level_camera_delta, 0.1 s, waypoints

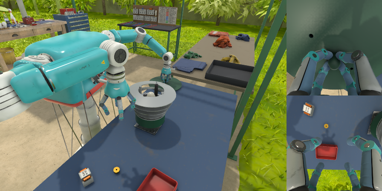R -86 367 469, 0 100 -1, 96 0 27, 69, tips 0 -41 123, 41 0 123, 0 41 123, -41 0 123. L 197 645 1242, -1 100 0, 85 1 -53, 16, tips 0 14 121, 13 0 121, 0 -15 122, -16 0 121. Base. Camera 679, 1 54 84, 100 -1 0

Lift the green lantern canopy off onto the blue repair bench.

R499500500500500500501t500501500i500500500m500500500r500500500 L500505500500500500486t500491494i486500491m499516489r515500489 B500500500
